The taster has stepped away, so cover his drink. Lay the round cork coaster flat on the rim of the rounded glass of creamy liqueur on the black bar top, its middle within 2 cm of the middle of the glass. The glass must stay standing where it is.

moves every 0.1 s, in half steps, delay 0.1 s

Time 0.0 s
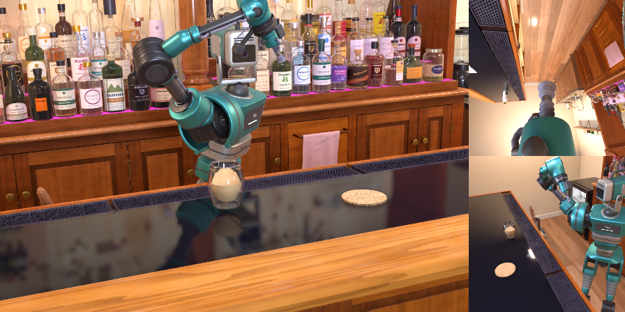C515 R525549666542584533434503575040e444544638

hold
R505504491498500500500
R511510476496500501500
R517518461488502502500
R524524449478506501500
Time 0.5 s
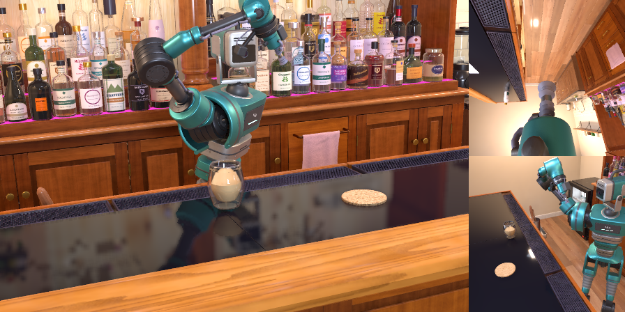C515 R527552661542586529435506576040e446544638

R525526446470508502500
R524528449466508504500
R524528449464508505500
R524528451464506505500
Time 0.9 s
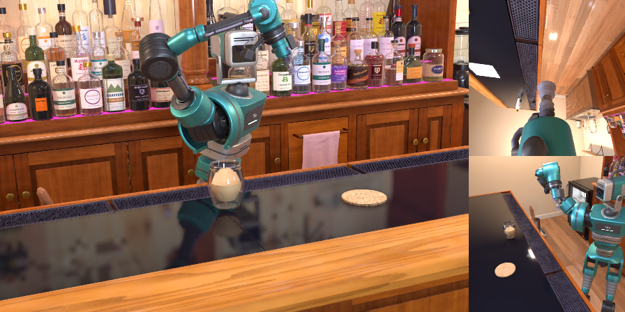C515 R533558649541591505439523576040e448541640

R522528453464506505500e518490502
R520530453464508505500e522496495
R523534447468508504500e525502487
R528540438472506504500e526504485
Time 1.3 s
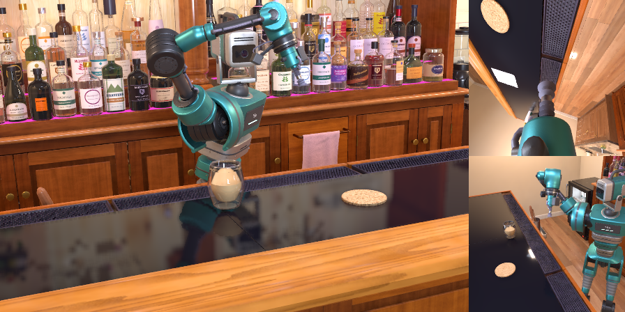C515 R537565638536591480441539571040e453540639

R533548429478504501500e526506483
R535554425486502500500
R536556423492502499500
R536558421494502501500
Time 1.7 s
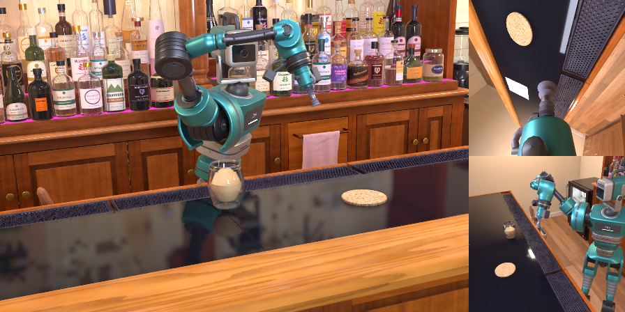C515 R545576622535588468442547567040e459542634

R534558423494502501500
R534560423494500499500
R537562425494500497500
R537562425494502499500
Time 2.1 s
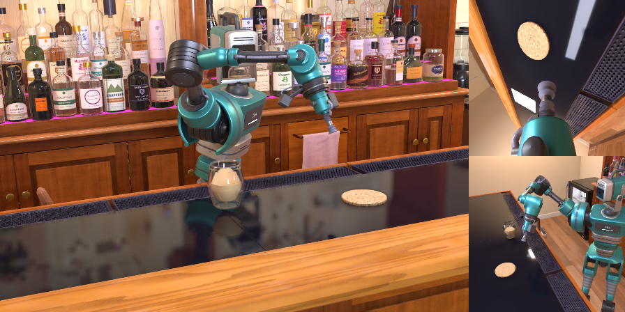C515 R553589605535587464443550565040e467547628

R535562429499502504500
R536560433507500509500
R531552444509500511500
R523540459507500507500
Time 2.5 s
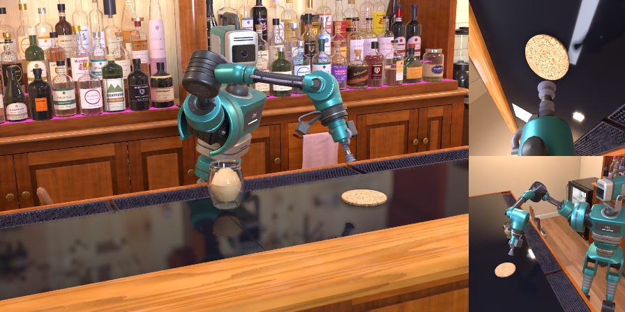C515 R560602590529590467440544567040e479553624

R513522478504500503500
R505508491
hold
hold
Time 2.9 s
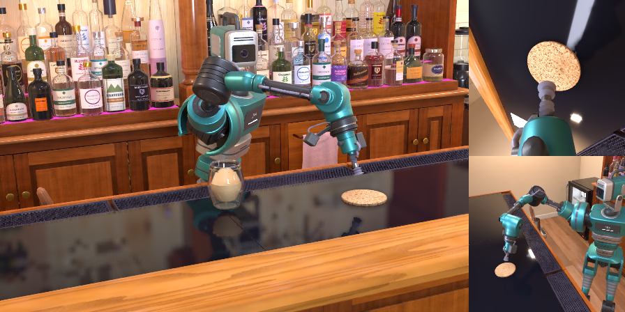C515 R562605587528591469440542568040e483555623

hold
R504508498504500503500
R507516495509500509500
R509520493514500514500
R509520493520500518500
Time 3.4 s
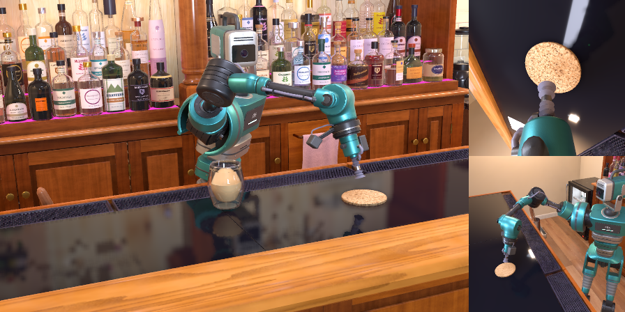C515 R563608586522594475437533570040e488557622

R507522495523500519500
R505522495523500521460
R504520498521500522500
R504520499520500518500
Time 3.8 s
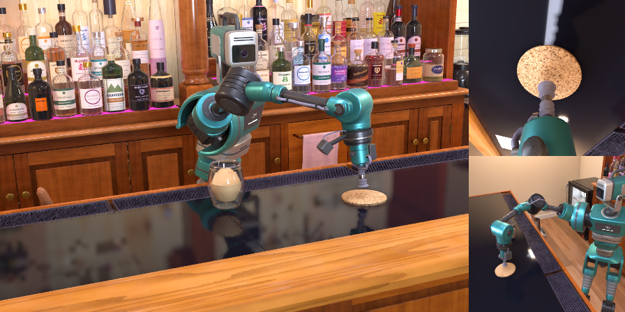C515 R564613585507599492434511574000e499564623

R502520500516500512500
R502520500509500509500
R500518500
R500514498
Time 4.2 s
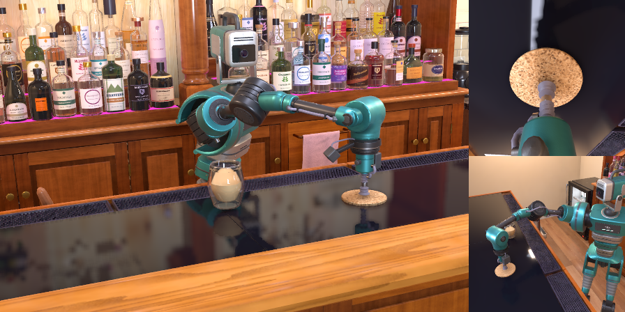C515 R565617585500600500434500575000e505569623

R500508498500500500500
hold
R500504500
hold
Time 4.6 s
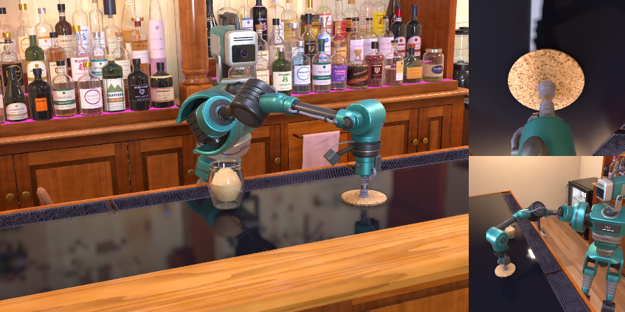C515 R565617585500600500434500575000e505569623

hold
R498486500
R494466499498500498500
R482440498491500493500
R467430498484500486500
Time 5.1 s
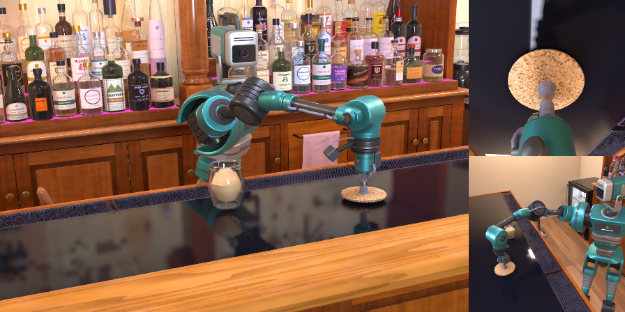C515 R564613585501600498434502575000e502565623

R453432496477500481500
R445442495471500480500
R439450494469500480500
R435454494469500482500
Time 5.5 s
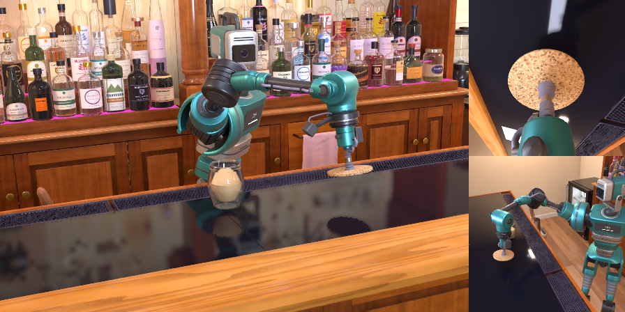C515 R553599584515597480435526572000e479554623

R427460495470502484500e389498502
R421464494470502488500
R410466493477502497500
R402468492489504505500
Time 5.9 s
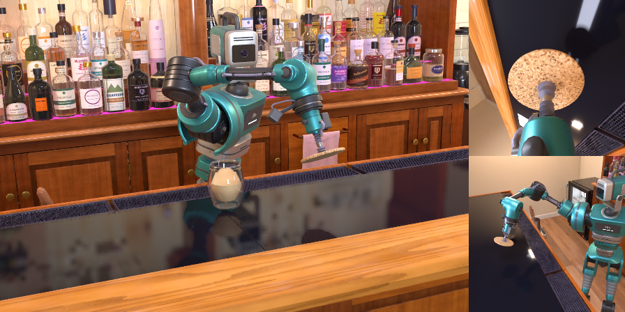C515 R536590583526587458440548564000e456556624

R404474492506504515500
R408482494519504522500
R416488493527502523500
R421490494531502522500
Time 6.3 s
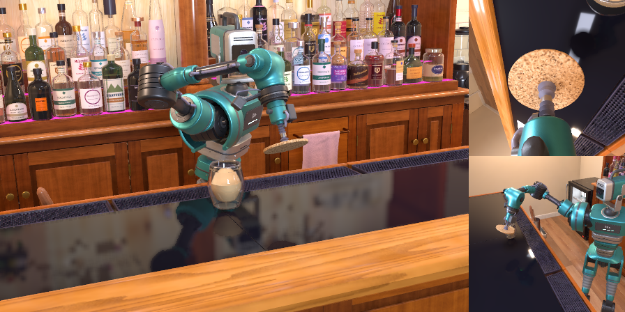C515 R516585582516592463437538567000e446559626

R423494494535502520500
R423496494537500517500
R423502494534500514500
R425510496532500510500e487500508
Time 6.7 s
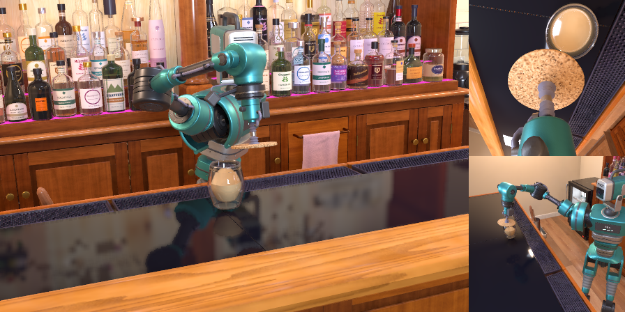C515 R500584580504599487434512574000e444561626

R441518497521500507500e486492514
R461520497510500503500e483494512
R482514498e489496507
Re496498502
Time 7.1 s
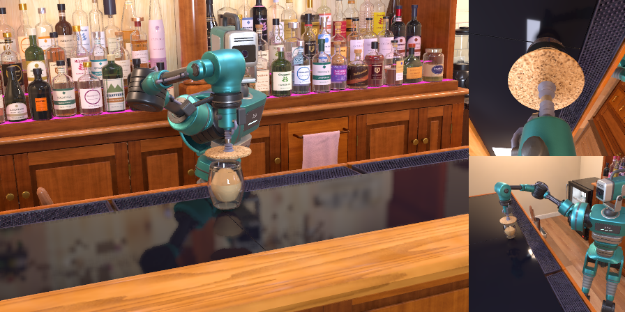C515 R489588580500600500433500575000e441560628

hold
hold
R498508498
R498516496
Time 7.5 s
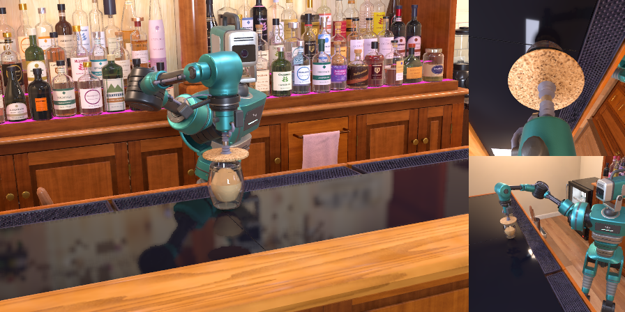C515 R488589580500600500433500575000e440560628

R498518496498500500500
R500514498
R500510500
R500508500500500502530
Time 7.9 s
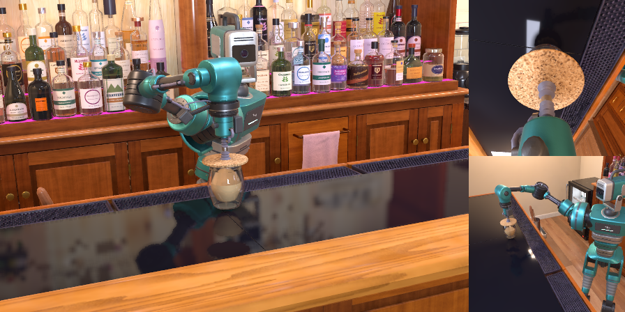C515 R488592579500600499433500575000e439562628

R500506500
R500502500500500500500
hold
hold
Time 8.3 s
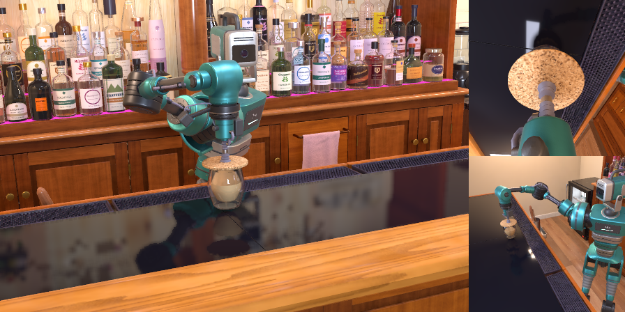C515 R488593579500600500433500575040e439562628

hold
R500480502496500499500
R499462506490500497500
R498458512479500497500
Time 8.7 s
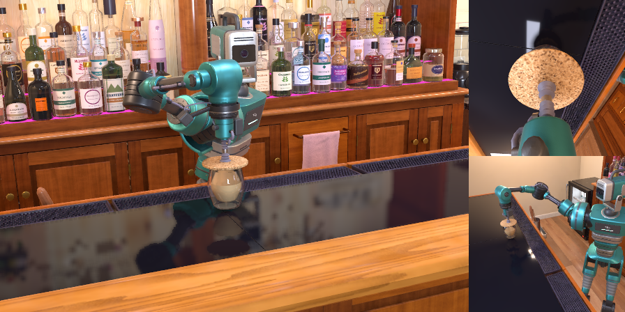C515 R488590579500600497433502575040e439560629

R498460514469500496500
R496462519465500494500
R497464523465500494500
R495468525465500494500
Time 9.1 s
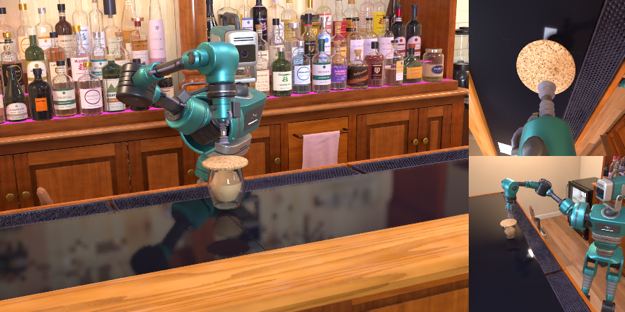C515 R487583582503597478434519572040e433558634

R495472527467500494500
R496474529473500495500
R497476527482500498500
R498486514492500499500
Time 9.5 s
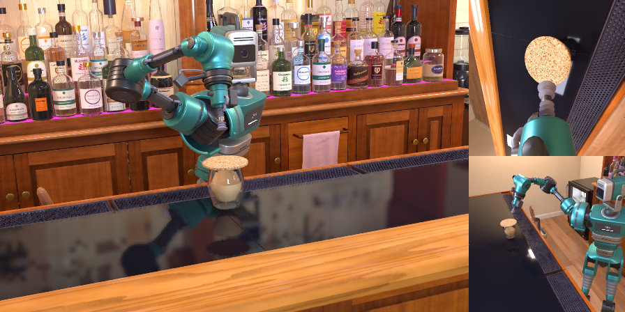C515 R486576588506589455435538565040e426556643

R499496504
hold
hold
hold
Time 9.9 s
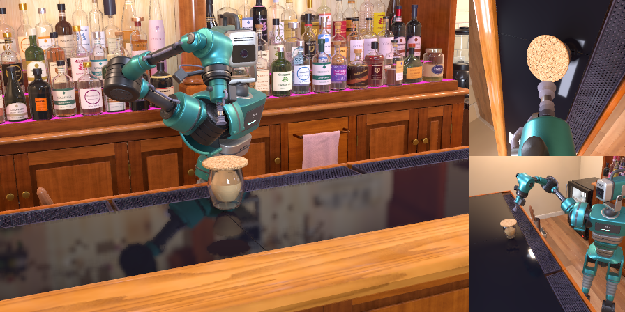C515 R486574590507587451435541564040e424556644

hold
hold
hold
hold
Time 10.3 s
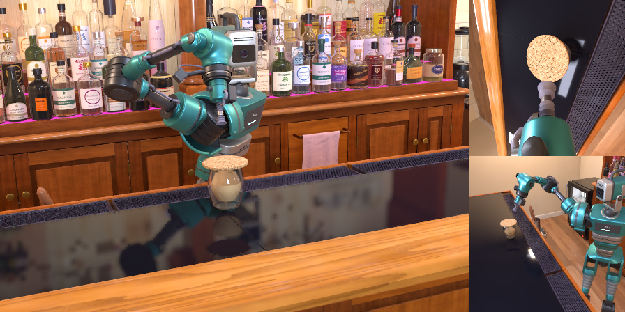C515 R486574590507587451435541564040e424556644

hold
hold
hold
hold
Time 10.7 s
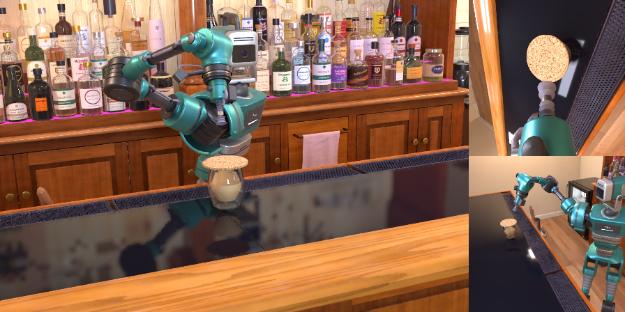C515 R486574590507587451435541564040e424556644

done
